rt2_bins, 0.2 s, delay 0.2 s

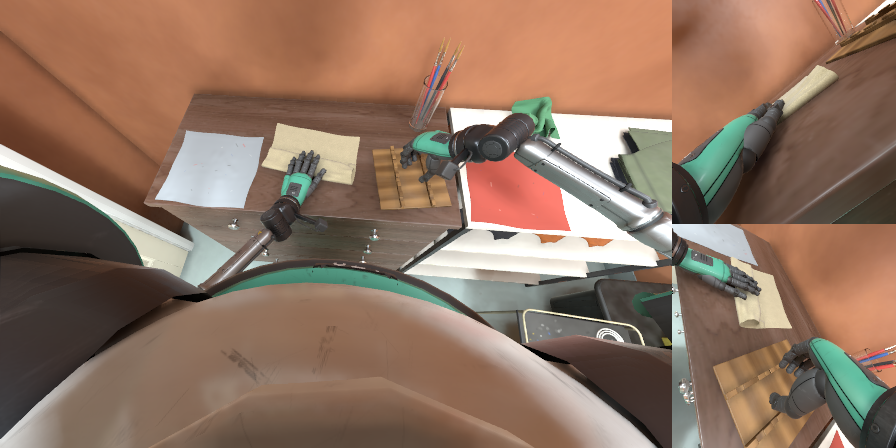R 441 -136 241, 1 0 -100, 70 71 1, 40, tips 15 19 124, 21 75 125, 4 74 125, -13 75 122, -27 77 109. L 429 149 107, 46 -4 -88, -88 7 -47, 30, tips 56 -104 74, 27 -144 97, 4 -153 102, -18 -146 95, -40 -123 85. Base. Head 9 66. Camera 72 9 719, 38 6 -92, 15 -99 0

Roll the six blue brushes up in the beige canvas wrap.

0 128 128 128 128 128 128 148 128 128 128 128 128 128 128 128 128 128 128 128 128 128 128 131 128 127 128 128 128 177 128 128 129 128 128 128 128 128 128 129 129 128 128 128 128 128 128 128 128 128
